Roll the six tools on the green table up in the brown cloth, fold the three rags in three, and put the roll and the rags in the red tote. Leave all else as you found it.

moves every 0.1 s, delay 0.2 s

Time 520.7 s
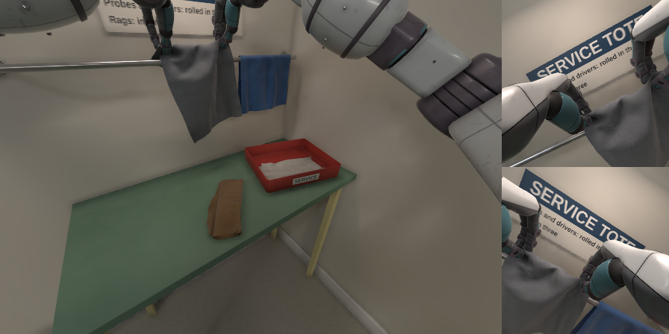C533 R482495424467587538451450572001t522551652i530571653m506573654e599518336 L443498402481584550547553430000t522453652i530433654m506434653e384495280 E483533

R499493500 L498501503499500499500
R499492500 L498502502499500499500
R499493500 L499503501
R499494500 L499503500
R498496500 L500502500
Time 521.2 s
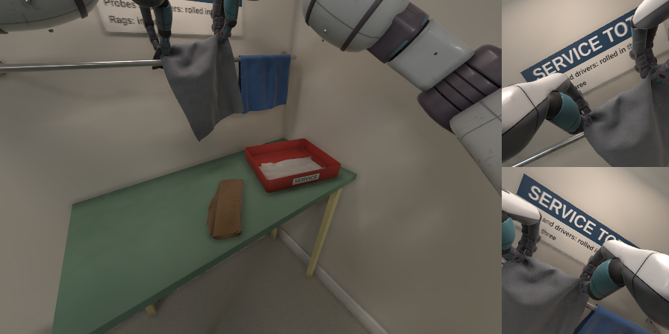C533 R482491424467587538451450572001t522551652i530571653m506573654e598516336 L442500404483586548548550428000t522453652i530433654m506434653e384496280 E483533

R498497500
R499498500 L501501500
R500499500
hold
hold
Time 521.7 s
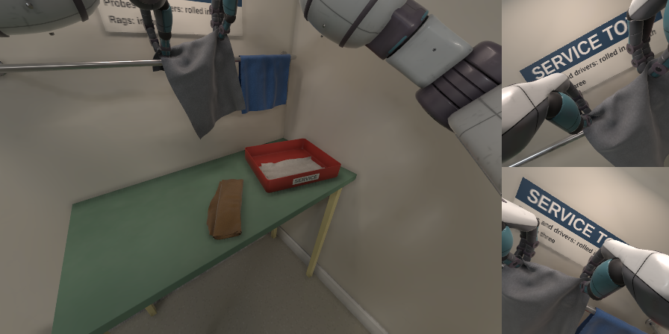C533 R481490424467587538451450572001t522551652i530571653m506573654e597515336 L442500404483586548548550428000t522453652i530433654m506434653e384496281 E483533

hold
hold
hold
hold
hold
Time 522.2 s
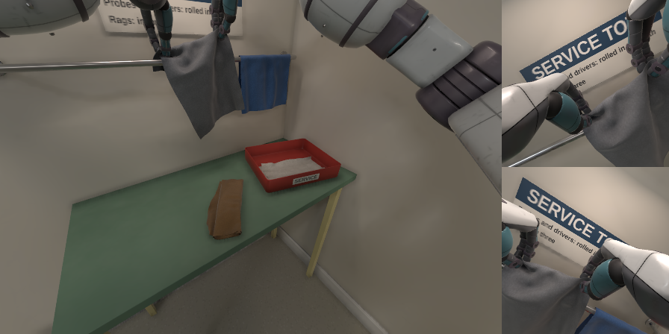C533 R481490424467587538451450572001t522551652i530571653m506573654e597515336 L442500404483586548548550428000t522453652i530433654m506434653e384496281 E483533

hold
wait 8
L499500501
Lt500497499i500501499m500499500
L499499502t499502500i500496500m500495501
L499499502t499502501i500495501
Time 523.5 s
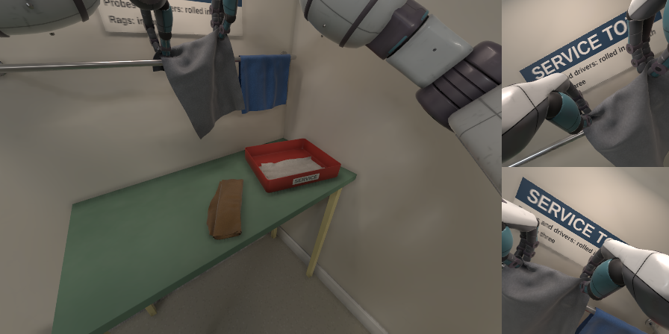C533 R481490424467587538451450572001t522551652i530571653m506573654e597515336 L442500404483586548548550428000t522453652i530433654m506434653e384496281 E483533

L498498502t499507501i500492501m500493501
L498499502t500503500i500497500m500497500
L499498502t500505500i500495500m500495500
L499499502t500501500i500499500m500499500
L499498502t500504500i500496500m500496500
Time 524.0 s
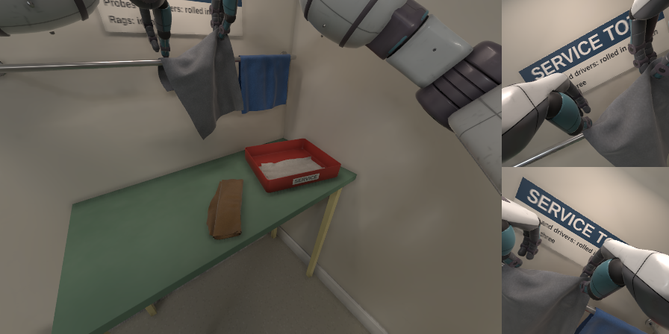C533 R481490424467587538451450572001t522551652i530571653m506573654e597515336 L441500405483586548548550428011t521458653i530426654m506426654e384496281 E483533

L498499502t500506500i500494500m500494500
L499499502
L499499501
hold
hold
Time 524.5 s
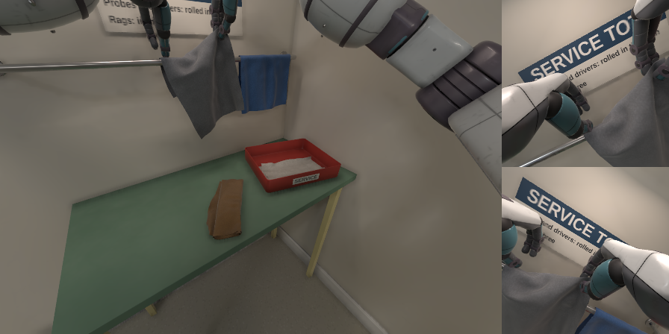C533 R481490424467587538451450572001t522551652i530571653m506573654e597515336 L441499406483586548548550428025t521465653i530419655m506419654e384496281 E483533

L500500500
hold
hold
hold
hold
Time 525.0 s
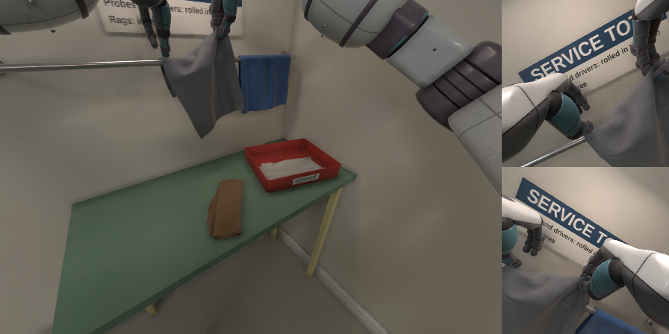C533 R481490424467587538451450572001t522551652i530571653m506573654e597515336 L441499406483586548548550428026t521465653i530419655m506419654e384496281 E483533

hold
hold
hold
L500499500
L500498500
L501496499501500501500
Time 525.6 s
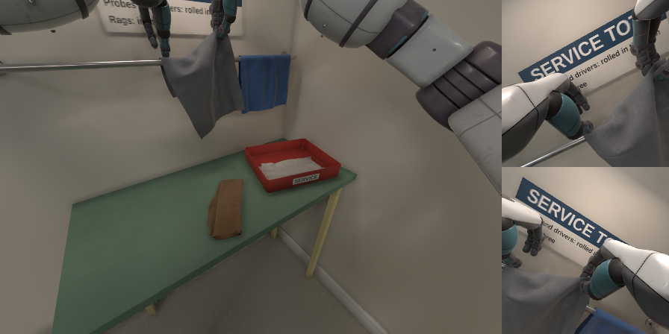C533 R481490424467587538451450572001t522551652i530571653m506573654e597515336 L441499406483586548548550428026t521465653i530419655m506419654e384496281 E483533

L502495499t500502500i500498500m500498500
L502494498501500501500t500506500i500495500m500495500
L502493498502500501500t500509500i500492500m500492500e501494498
L504494496502500502500t500508500i500492500m500492500
L505495494503500502500i500495500m500495500
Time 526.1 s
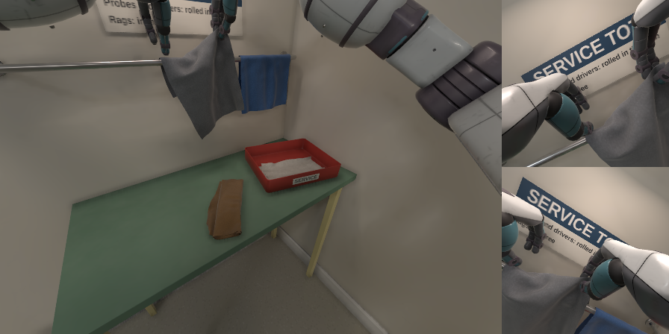C533 R481490424467587538451450572001t522551652i530571653m506573654e597515336 L441496405482585549548552429033t521469653i530415655m506415654e385495281 E483533

L507498491503500502500
R500500500 L509500489503500502500
L510501488504500502500
L509502488504500503500
L507504490503500503500e498498497
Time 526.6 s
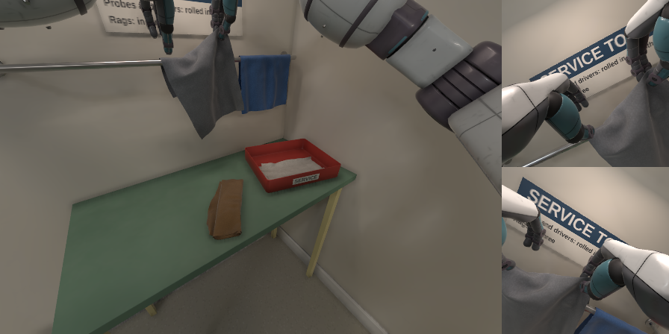C533 R481490424467587538451450572001t522551652i530571653m506573654e597515336 L445495401478581555546558433046t521475653i530409655m506409654e384494279 E483533

L506506492502500502500e498498497
L504508495502500501500e498500498
L502510496502500501500
L500510497
L499509498501500501500
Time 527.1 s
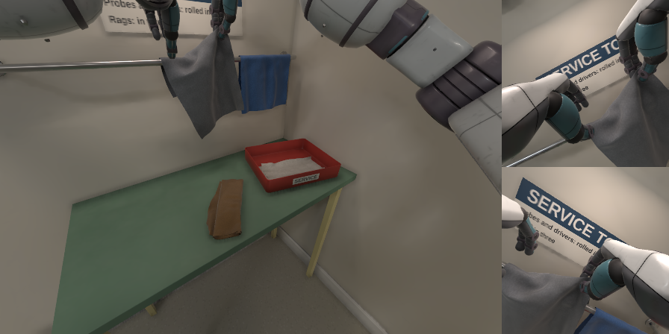C533 R481489424467587538451450572001t522551652i530571653m506573654e597515336 L448498397476577559543563436046t521475653i530409655m506409654e382494278 E483533

L499506499
L499504499
L500502500
L500501500
hold
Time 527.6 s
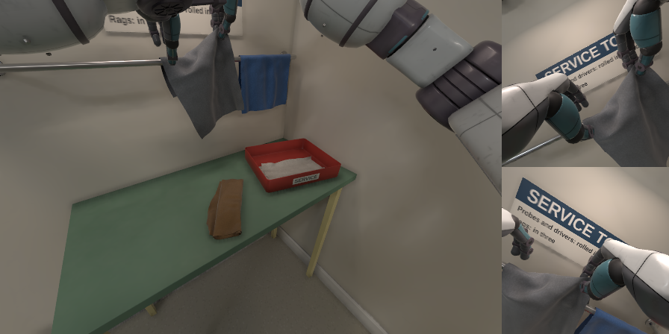C533 R481489424467587538451450572001t522551652i530571653m506573654e597515336 L447501396475576560543564436046t521475653i530409655m506409654e381496278 E483533

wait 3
L500501501
L499502502
L499503503499500500500
L498505504
L498506505499500499500
L497507506499500499500
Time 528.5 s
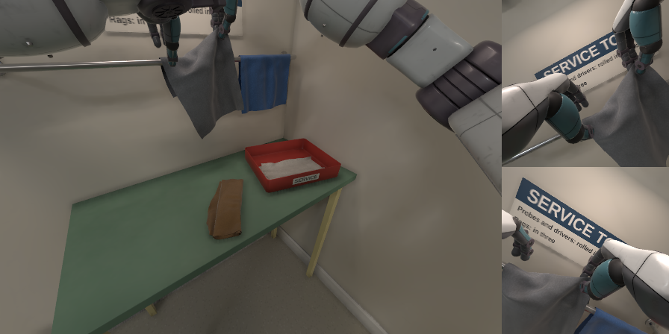C533 R481489424467587538451450572001t522551652i530571653m506573654e597515336 L447502397475577559543563436046t521475653i530409655m506409654e381496279 E483533

L497507506498500499500
L497507506498500499500t501498500i500502500m500502500
L498506505499500499500t501495500i500505500m500505500
L498505505499500499500i500505500
L499504503t500496500i500505500m500505500
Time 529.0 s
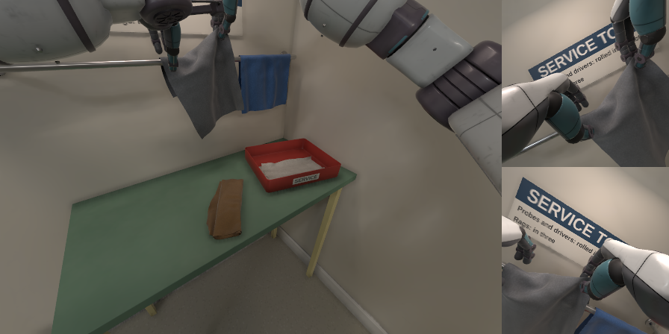C533 R481489424467587538451450572001t522551652i530571653m506573654e597515336 L446505400476579557544561434044t521474653i530410655m506410654e381499280 E483533

L499503502t500497500i500505500m500505500e501498500
Lt500497500i500505500m500505500
Lt500497500i500505500m500505500
Lt500497500i500505500m500505500
L500500500t500497500i500506500m500505500
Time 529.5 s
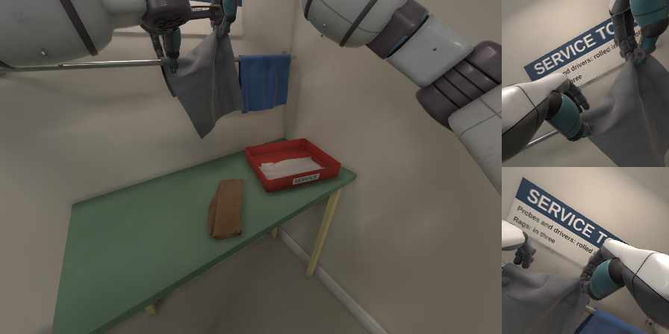C533 R481489424467587538451450572001t522551652i530571653m506573654e597515336 L445507401477579556544560434029t522468653i530418655m506418654e382499280 E483533

Lt500497500i500506500m500505500
Lt499496500i500506500m500505500
Li500507499m500506499
Lt500496500i500508499m500506499
Lt500496500i500503499m500507499
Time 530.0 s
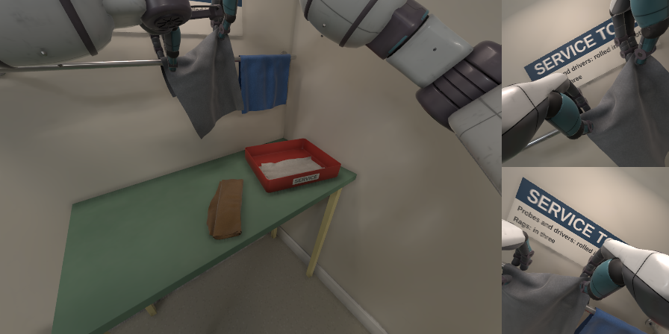C533 R481489424467587538451450572001t522551652i530571653m506573654e597515336 L445507401477579556544560434018t521463653i530424656m506424655e382499280 E483533

L501501499t500496500m500501499
L501500498t500495500
L502499498t500494500
L502498498t500493500
L502497497t500497499
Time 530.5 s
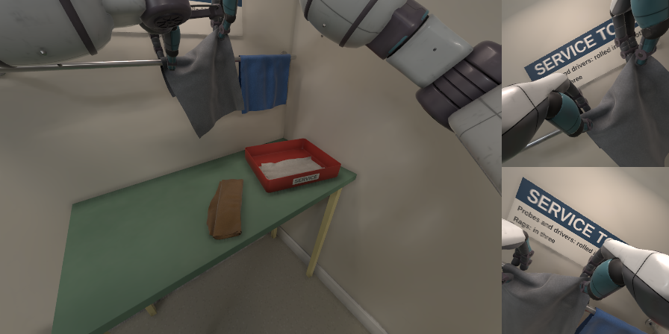C533 R481489424467587538451450572001t522551652i530571653m506573654e597515336 L445506401477579556544560434016t521461654i530424656m506424655e381498280 E483533

L501497497t501493498i500507498m500504499
L501497498t501490497i500509498m500506498
L501498498
L501498498
L500498499
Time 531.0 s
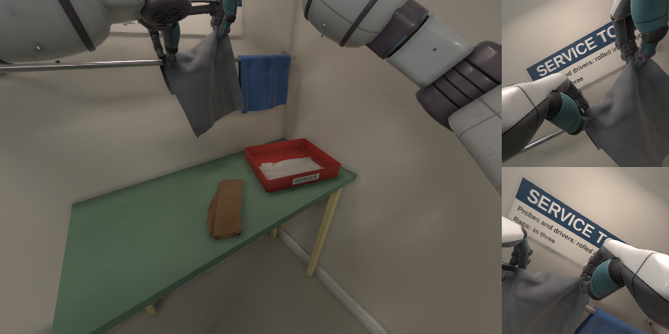C533 R481489424467587538451450572001t522551652i530571653m506573654e597515337 L446505400477579556544560434006t522455653i530430654m506426655e382498280 E483533

L500498499
L500498498
L501497498t500497499
L501496498i499503499
L501497498
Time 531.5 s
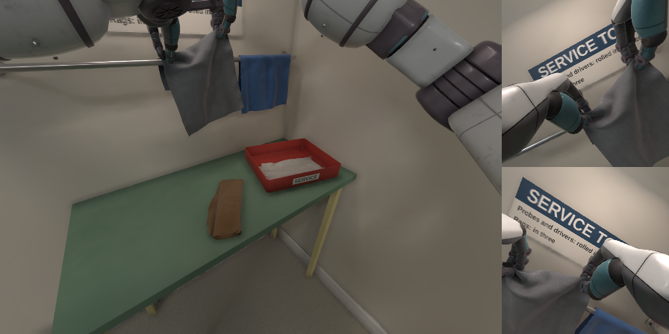C533 R481489424467587538451450572001t522551652i530571653m506573654e597515336 L446504399477579556544560434001t522452652i530431654m506429654e382497279 E483533

L501498498m500501500
L500498498i500503499
L500498499
hold
hold
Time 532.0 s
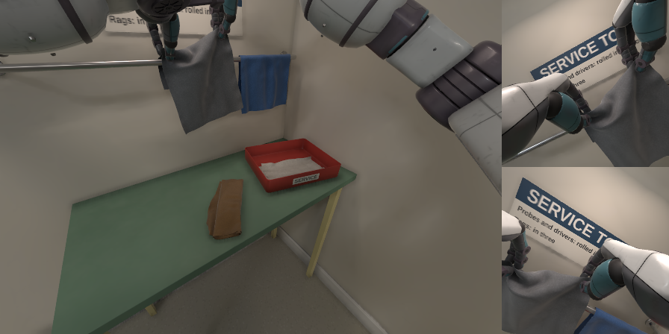C533 R481489424467587538451450572001t522551652i530571653m506573654e597515336 L446502398477579556544560434000t522451652i529431654m506430654e382497279 E483533

hold
hold
hold
hold
R500499500 L500498499
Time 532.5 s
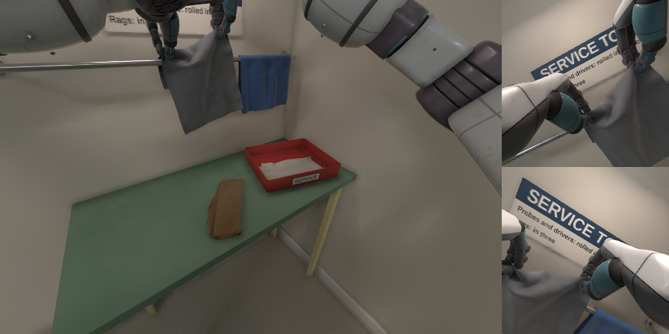C533 R481489424467587538451450572001t522551652i530571653m506573654e597515336 L446502398477579556544560434000t522451652i530431654m506430654e382497279 E483533

R501498500 L500496500499500499500
R501497499 L500492500
R501496499 L500490500499500499500e503493499
R502495499 L500487499499500499500e503491498
R502493499 L500486499498500499500e504492499
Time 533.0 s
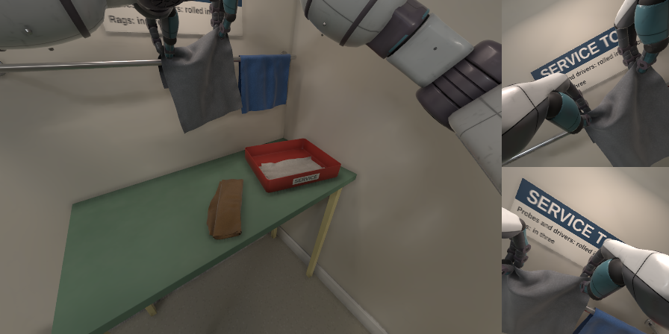C533 R481489424467587538451450572001t522551652i530571653m506573654e597514336 L446500398478580556545559433000t522451652i530431654m506430654e382495279 E483533

R503493500 L500485500498500499500e505492500
R502494500 L500485501498500499500
R502493500 L499485500498500498500
R502493500 L499486500498500498500
R502493500 L499485500498500499500
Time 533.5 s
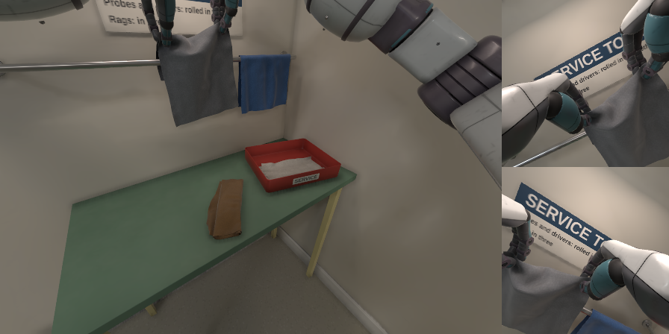C533 R482486424467587538451450572001t522551652i530571653m506573654e597513336 L447493398479582553546556431000t522451652i530431654m506430654e384492278 E483533

R502494499 L500485500498500499500
R503494499 L500485500
R503494499 L500485500499500499500e505490498
R504495498 L501487499498500498500
R505496496500501499500 L503489497
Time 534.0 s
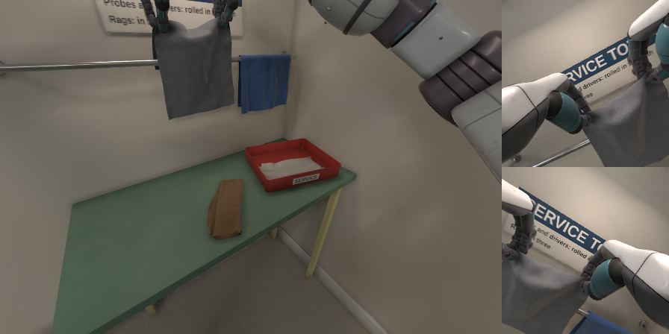C533 R484482423467587538451450572001t522551652i530571653m506573654e596512336 L446485398481585550547552429000t522451652i530431654m506430654e387488278 E483533

R508497494 L506493495498501499500
R510499492499501499500 L509496492
R513501489 L512499490499501499500
R515502487498501499500e515499494 L514502489499501499500
R516503487e517500493 L514503489498501499500
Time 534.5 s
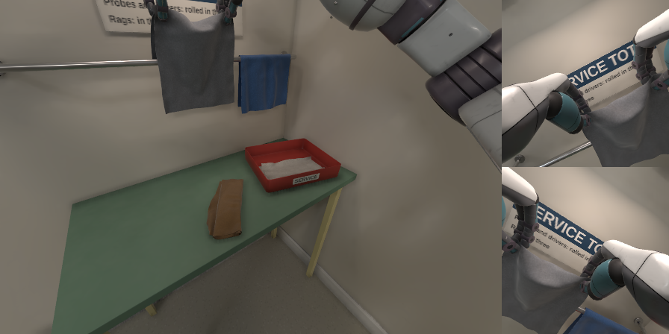C533 R487481421469587538452451573001t522551652i530571653m506573654e600511334 L449481395483586548548549427000t522451652i530431654m506430654e388485278 E483533

R515502487499501499500e516499493 L514503488498501499500
R516503487498502499500 L514502488498501499500
R515502486 L514502488498501499500
R515503487498501499500 L514503488498501499500
R515503488498501499500 L514503489498501499500
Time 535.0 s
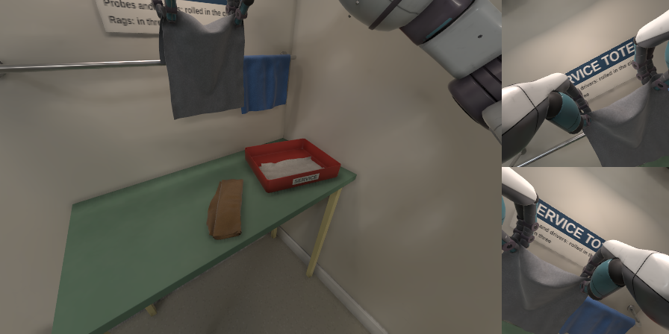C533 R496482413471588537453453575001t522551652i530571653m506573654e609512331 L457483389486588546547546425000t522451652i530431654m506430654e389485279 E483533

R516504489498501499500 L515505491498502499500e504497501
R517507491498501499500 L517507493498502499500e505497502
R519510494497502498500 L518509497498502499500
R520512498497502498500 L518512501497502499500
R521515502497502498500 L519516505496502498500
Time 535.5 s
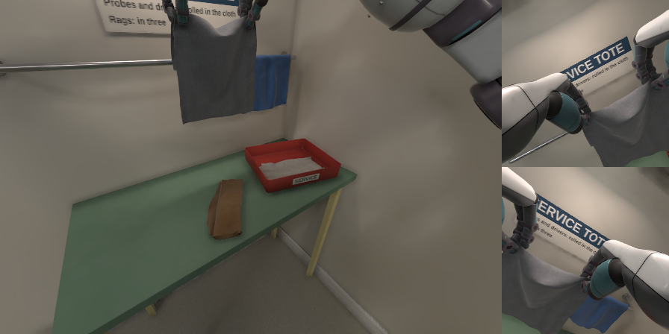C533 R504485408473590535454456577001t522551652i530571653m506573654e616514327 L465485384489589543546544423000t522451652i530431654m506430654e391484280 E483533

R522517504496503498500e515506492 L520517507497503498500
R522518504496503498500e514504492 L521518508497503498500e511504510
R523518504496503498500 L520518507497503498500e511504510
R522516503497502498500 L521516507497503498500
R522517504497502498500 L520518507497503498500
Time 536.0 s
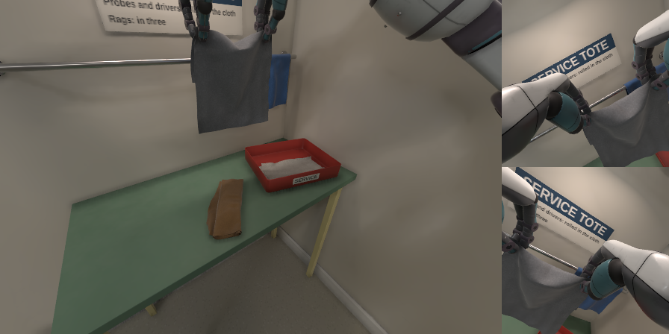C533 R515493408477592531457462582001t522551652i530571653m506573654e624517323 L475494386493592538544538418000t522451652i530432654m506430654e397487285 E483533

R522518504497503498500 L520518508497503499500
R522518504496503499500 L520518508497503499500
R522517504496503499500 L520518508497502498500
R523517504497503498500 L521517507497503498500e514506511
R523518504497503498500 L521517507497503498500e513506510
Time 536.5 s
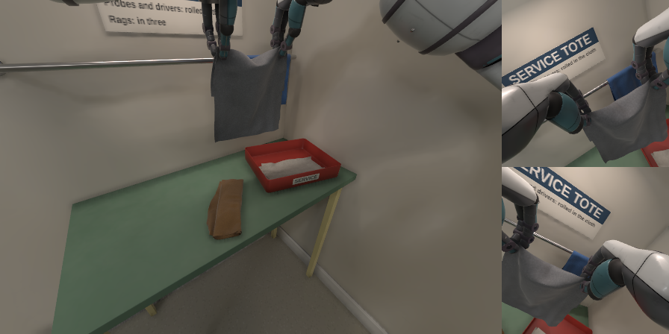C533 R526502409481594527459468585001t522551652i530571653m506573654e629520320 L485502389497594534540532414000t522451652i530432654m506430654e402491290 E483533

R522518504497502498500 L521517507497503498500e513507510
R521517505497502498500 L519517508497502498500
R520516507497502498500e509504493 L518516510497502499500
R518514509497502499500e507502494 L517515512498502499500
R517512511498502499500 L516513514499502499500
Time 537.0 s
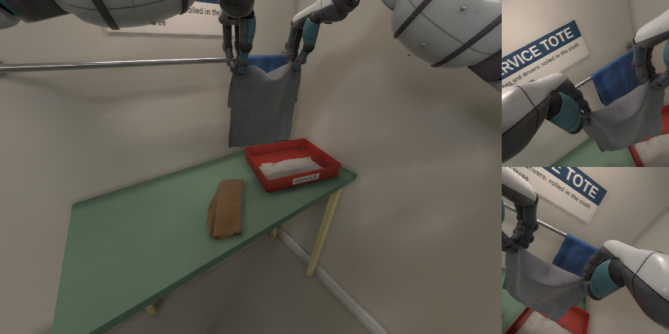C533 R539512412485597522462474589001t522551652i530571653m506573654e635524316 L497512394502596528537525411000t522451652i530432654m506430654e411495297 E483533

R515512513498502499500 L514512515499502499500
R514511515 L513509516499501499500
R513510515499501499500 L513511517499501499500
R514509515499501499500 L513511517499501500500
R514510515499502500500 L513510517499501500500e517504507
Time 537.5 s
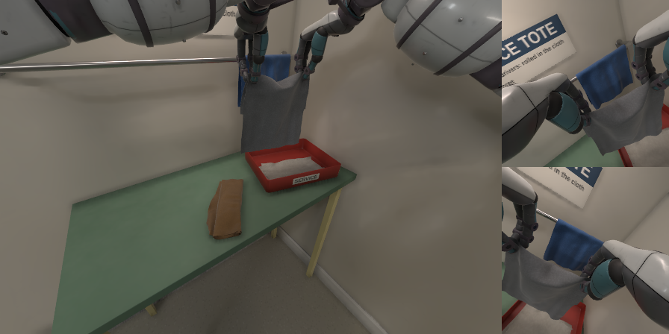C533 R547518418487597518465478591001t522551652i530571653m506573654e636526315 L505518401504597525535522409000t522451652i530432654m506430654e419499302 E483533

R514511516499502500500 L514509516500501499500e516503506
R514510515 L514510516500501499500
R514510515499501499500 L513511516499502499500
R514510515499501499500 L513510517
R513510515499501499500e498499502 L513510517499501500500
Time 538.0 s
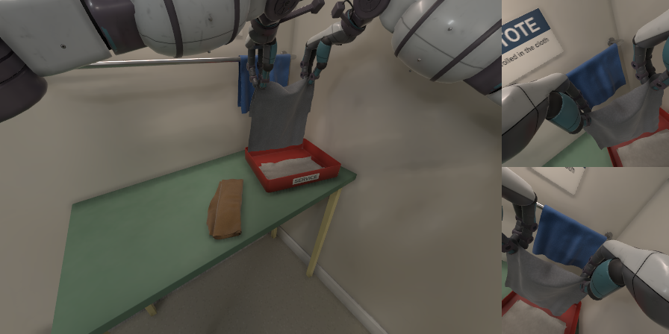C533 R555523426488598517467480592001t522551652i530571653m506573654e636528316 L512523410505597522533520408000t522451652i530432654m506430654e428502306 E483533

R512509514 L512509515
R510507511500501500500 L510507512500501499500e513497502
R508505508500501500500 L507505508e508492499
R504503505 L504502505e507490499
L502502502
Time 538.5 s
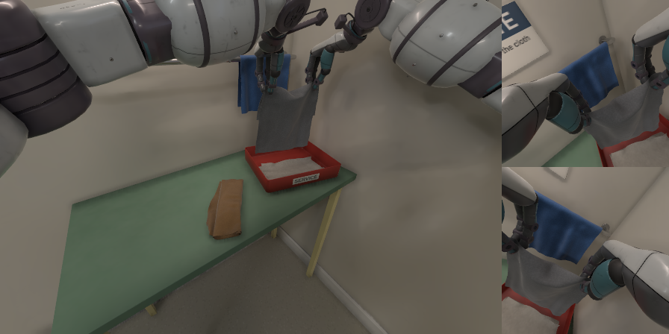C533 R561528433489598515468482593001t522551652i530571653m506573654e635528316 L518529417506598520532517407000t522451652i530432654m506430654e436502308 E483533

L500500501500500500500
R500500500
hold
hold
hold
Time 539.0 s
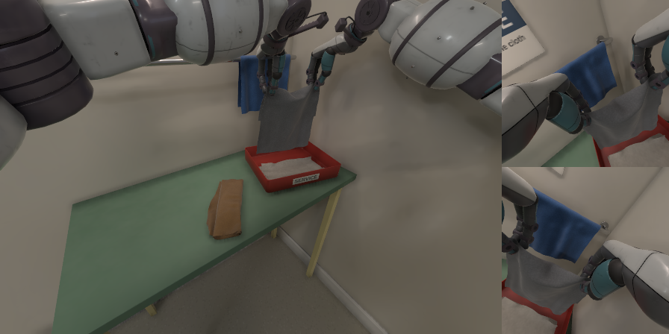C533 R562529434489598515468482593001t522551652i530571653m506573654e635529317 L519529418506598520531517407000t522451652i530432654m506430654e438501308 E483533

hold
hold
hold
R500500500499500500500
hold
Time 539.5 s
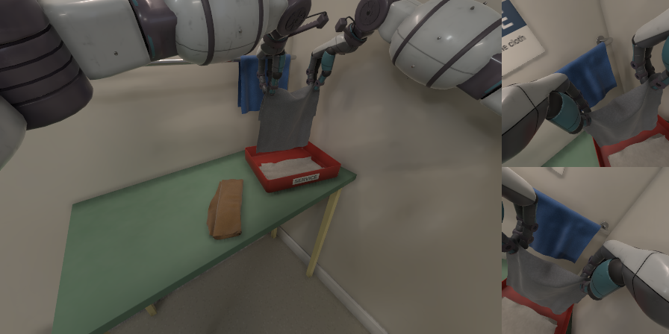C533 R562529434489598515468482593001t522551652i530571653m506573654e635529317 L519529418506598520531517407000t522451652i530432654m506430654e438501308 E483533

hold
hold
hold
hold
hold
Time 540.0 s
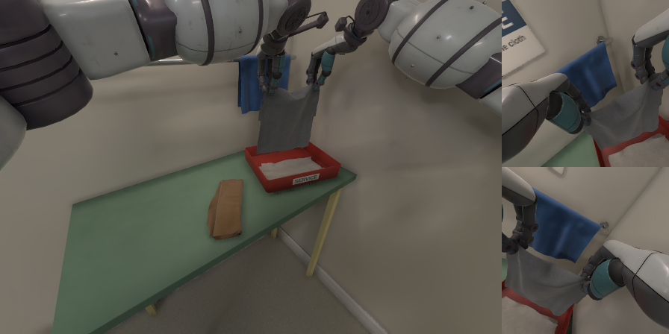C533 R562529434489598514468483593001t522551652i530571653m506573654e635528317 L519529418506598520531517407000t522451652i530432654m506430654e438501308 E483533

hold
hold
hold
hold
hold
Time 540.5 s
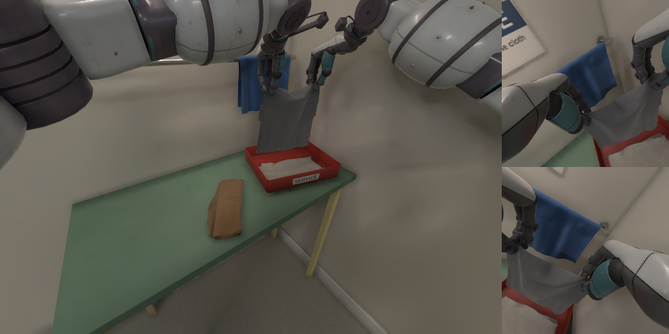C533 R562529434489598514468483593001t522551652i530571653m506573654e635528317 L519529418506598520531517407000t522451652i530432654m506430654e438501308 E483533

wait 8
R500501500 L500502500
R501503500 L500504500
R501506499 L500507499
R502509498 L500510498
R502511498 L501513498
R502512498 L501515497
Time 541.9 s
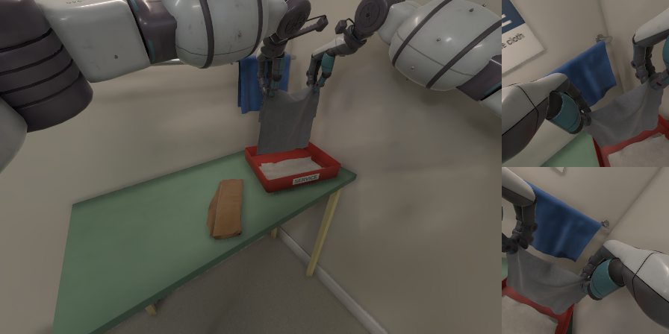C533 R562531433489598514468483593001t522551652i530571653m506573654e636530316 L519532418506598520531517407000t522451652i530432654m506430654e437503308 E483533

R502513498 L502516497
R503513497 L501515497
R503512497 L501513497e497502500
R502511497 L501512497
R501510497e504501497 L501510497
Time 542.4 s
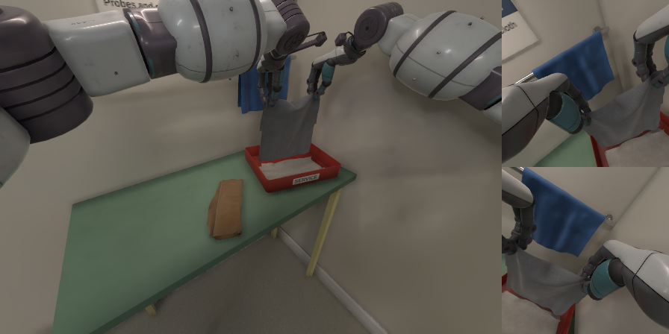C533 R564537432489598514468483593001t522551652i530571653m506573654e639532314 L519539416506598520531517407000t522451652i530432654m506430654e434506308 E483533

R501508497e505499495 L501509497
R502507496 L501508496
R502506495 L502506495
R503507493 L503507493499500500500
R503506492499500500500 L503505492
